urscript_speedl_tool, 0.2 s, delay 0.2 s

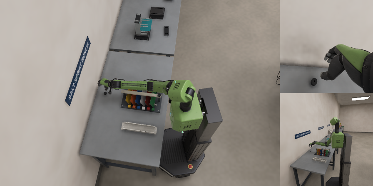R -459 1759 958, -33 94 7, -76 -31 58, 44, tips 15 17 124, 24 77 125, 6 76 125, -10 40 66. Base. Camera 1881, -7 89 45, 100 8 0

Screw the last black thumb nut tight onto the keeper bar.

speedl(in_tool([-0.005, -0.023, 0.111, 0.50, -0.26, 0.09]), a=5)
rq_move(136)
set_thumb([0.000, 0.000, 0.000])
set_index([0.000, 0.000, 0.000])
set_middle([0.000, 0.000, 0.000])
set_ring([0.000, 0.000, 0.000])
set_base([0.000, 0.000, 0.00])
